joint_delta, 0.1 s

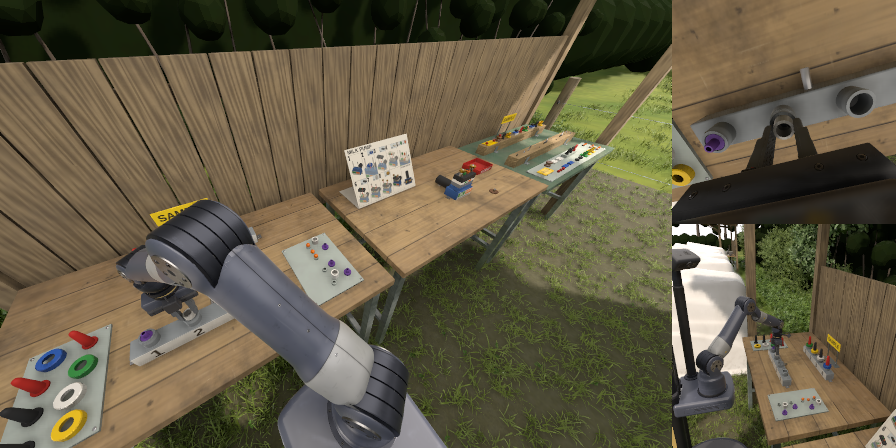R joints -34 50 69 0 62 34, 510 300 951, 0 0 -100, 0 -100 0, 28. Torso joints 546. Base. Camera 11 109 1578, 62 -41 -67, -55 -84 0

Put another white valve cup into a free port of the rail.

R500503500500496500491 B500500500
